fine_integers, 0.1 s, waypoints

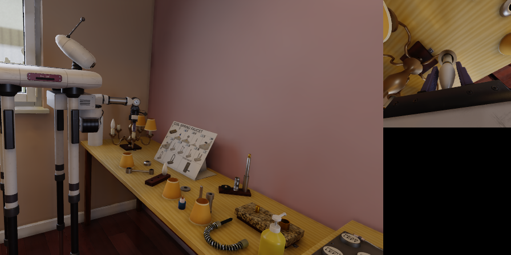R 688 308 202, 2 1 -100, -45 -89 -2, 43. Base. Camera -237 -1476 637, 64 75 -19, 77 -63 9
68807,30766,20170,-30392,7226,-236,4259,0,0,0

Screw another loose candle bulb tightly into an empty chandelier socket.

68800,30779,20199,-30310,7511,-193,3659,0,-12,0
